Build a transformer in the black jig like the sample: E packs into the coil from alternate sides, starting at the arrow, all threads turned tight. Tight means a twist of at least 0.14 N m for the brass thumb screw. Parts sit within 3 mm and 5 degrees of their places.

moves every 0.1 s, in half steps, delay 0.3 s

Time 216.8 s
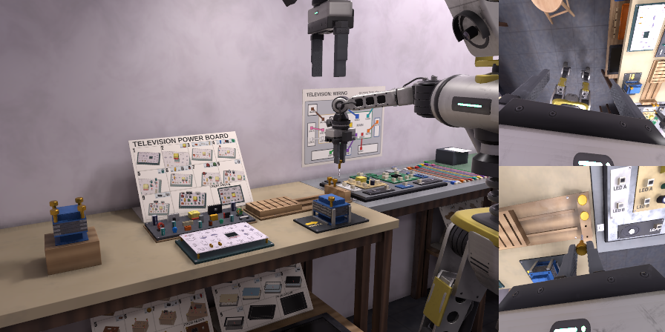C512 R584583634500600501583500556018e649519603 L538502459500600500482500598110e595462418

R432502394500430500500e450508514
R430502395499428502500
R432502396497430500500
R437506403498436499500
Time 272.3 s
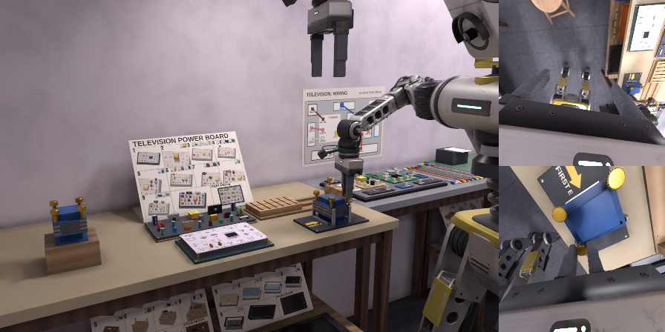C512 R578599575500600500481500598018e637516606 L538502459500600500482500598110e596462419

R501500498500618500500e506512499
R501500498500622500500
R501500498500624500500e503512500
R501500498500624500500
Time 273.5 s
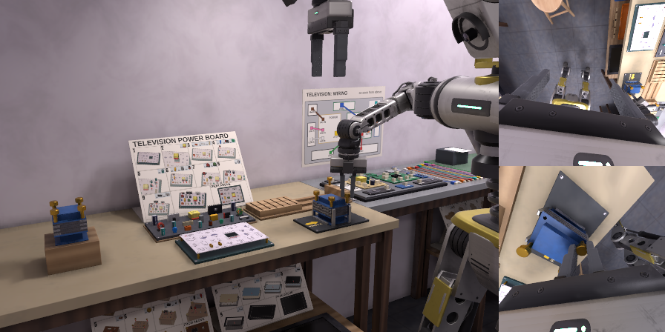C512 R578600575500600500589500455018e639522606 L538502459500600500482500598110e596462419

R498500499500624500500
R498500499502624501500e507516498
R498500499502622501500
R498500499500622500500e507516498
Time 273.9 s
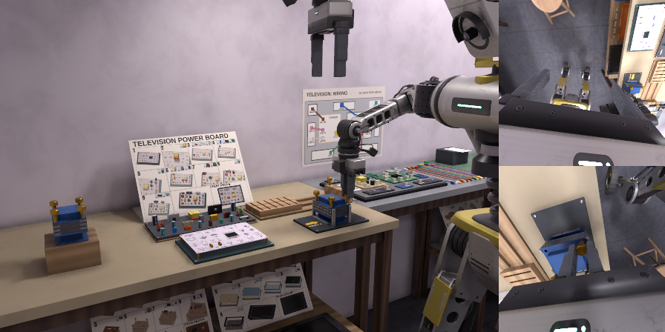C512 R578600575501600500532500405018e640525605 L538502459500600500482500598110e596462419

R498500499500622500500
R498498499500622500500e507522495
R500498500502622501500
R500498500502624501500e505520494
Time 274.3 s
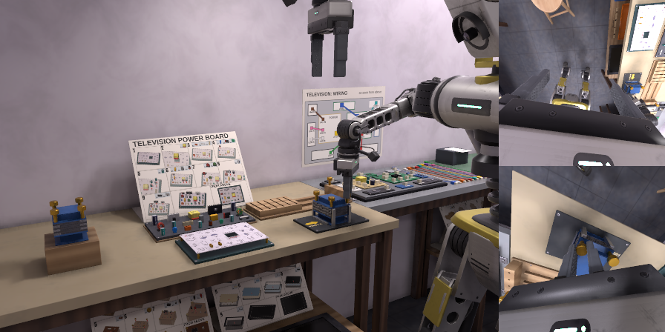C512 R578600575500600500437500423018e642528605 L538502459500600500482500598110e596462419

R500498500500624500500
R500498500500622500500e508524493
R500498500500622500500
R500498500500614500500e506524492
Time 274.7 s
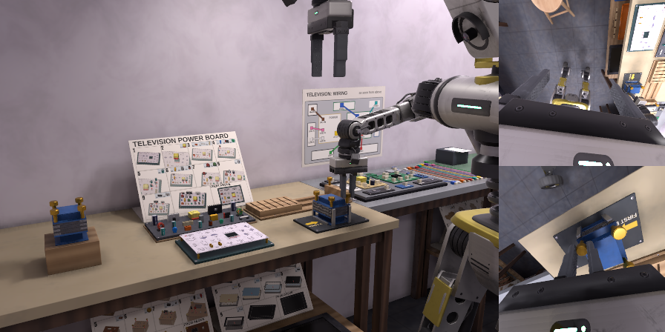C512 R578600575500600500401500490018e643531604 L538502459500600500482500598110e596462419

R500498500500574500500
hold
hold
hold
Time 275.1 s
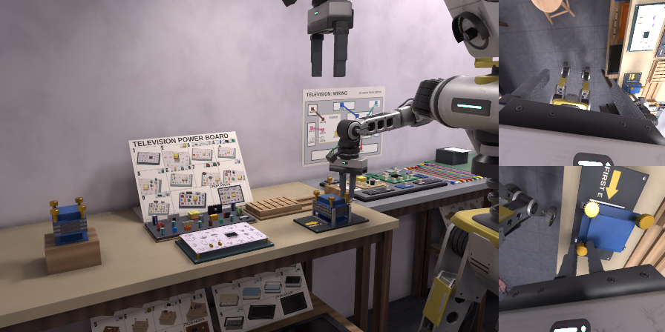C512 R578600575500600500433500574018e644537602 L538502459500600500482500598110e596462419

hold
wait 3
R500496500500500500510
hold
hold
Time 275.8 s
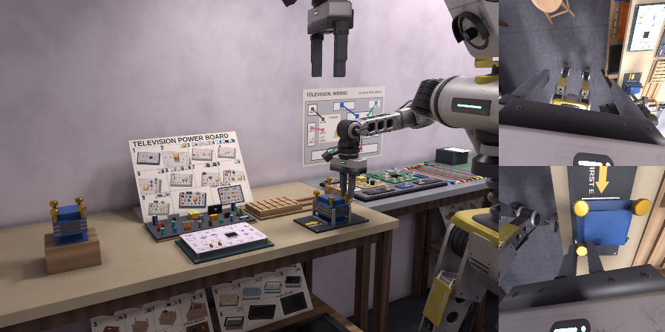C512 R578600575500600500437500578018e644537602 L538502459500600500482500598110e596462419

hold
R500502500500474500500
R501502498500426500500e499488504
R500500500500392500500
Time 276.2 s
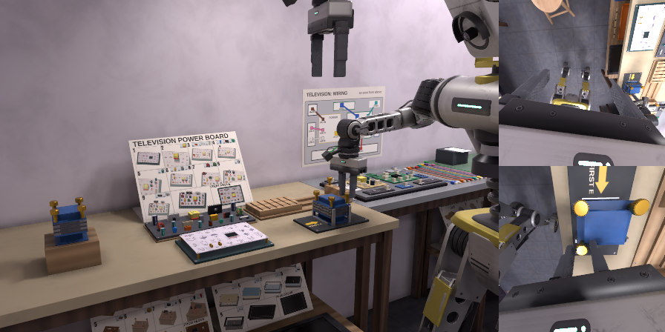C512 R578599575500600500437500578028e644537602 L538502459500600500482500598110e596462418

R500498500500380500500e495480506
R500500500500378500500
R500500500500378500500e496482505
R500500500500378500500
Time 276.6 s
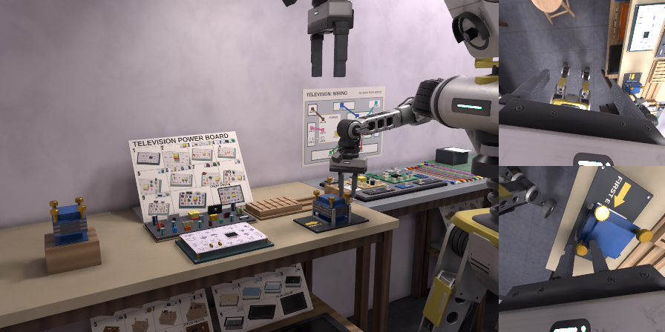C512 R578599575500600500402500521028e643533604 L538502459500600500482500598110e596462419

R502500501500378500500e497484503
R500500500500376500500
R500500500500376500500e495484503
R500500500500378500500
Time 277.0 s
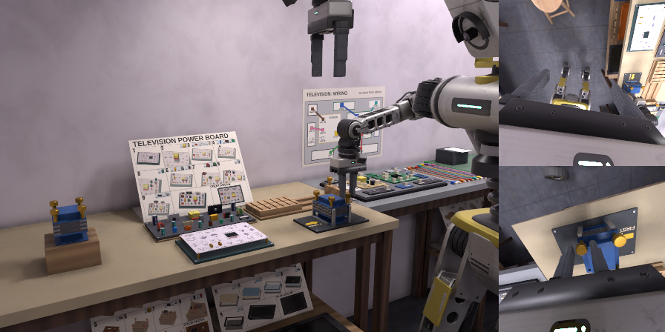C512 R578599575500600500416500446028e642530604 L538502459500600500482500598110e596462419

R500500500500378500500e496488502
R500500500500378500500
R500500500500378500500e494492501
R500500500500378500500
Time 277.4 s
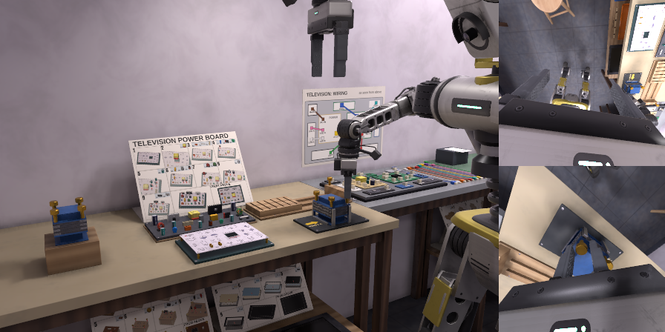C512 R578599575500600500489500401028e641526605 L538502459500600500482500598110e596462419

R500500500500378500500e496488502
R500500500500378500500
R500500500500378500500e497492500
R500500500500378500500
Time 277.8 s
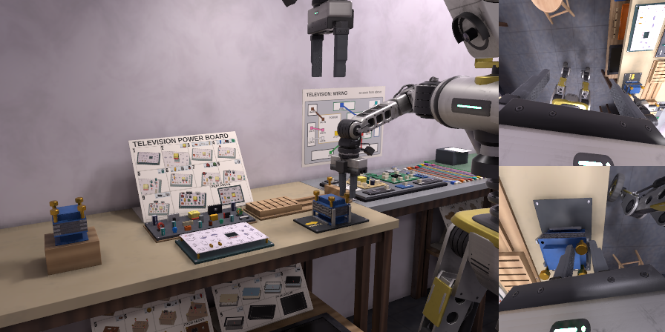C512 R578599575500600500570500429028e640523606 L538502459500600500482500598110e596462419

R499500502500378500500e496490502
R500502500501376498500
R500500500500376500500e494490501
R500500500500378500500
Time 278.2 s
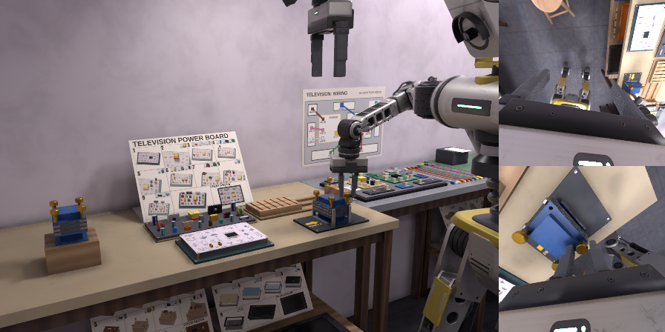C512 R578599575500600500600500510028e639521606 L538502459500600500482500598110e596462419

R500500500500378500500e499490502
R500500500501378498500
R500500500500378500500e497494500
R500500500500404500500
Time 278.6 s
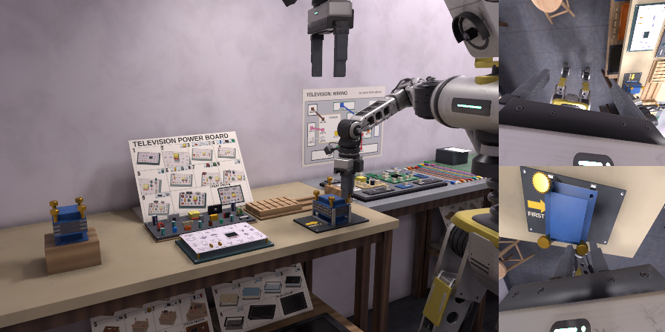C512 R578599575500600500555500584028e638518606 L538502459500600500482500598110e596462419

R500500500500452500500
hold
hold
R502500501500500500500
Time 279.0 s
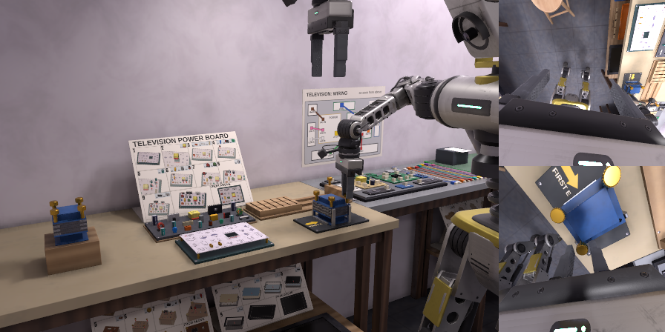C512 R578599575500600500482500598028e637517606 L538502459500600500482500598110e596462419

hold
R500500500
hold
hold
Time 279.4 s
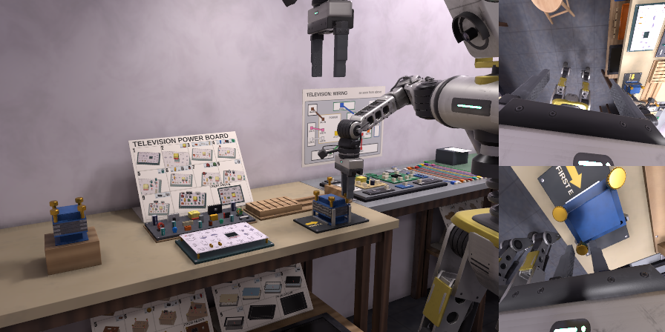C512 R578599575500600500480500598028e637516606 L538502459500600500482500598110e596462419

R500502500
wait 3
R498500499500500500482
hold
R498500499
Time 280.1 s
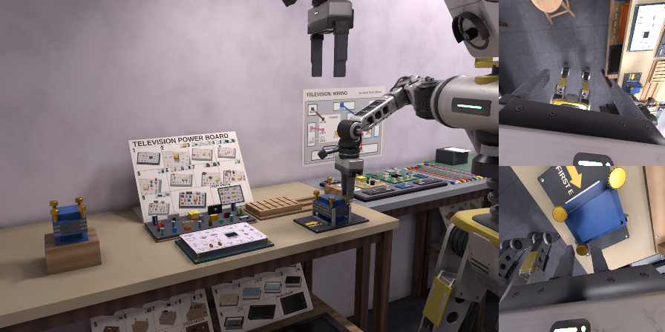C512 R578600575500600500481500598028e637516606 L538502459500600500482500598110e596462419

hold
R498500499500526500500
R498500499500574500500e504508501
R498500499500608500500
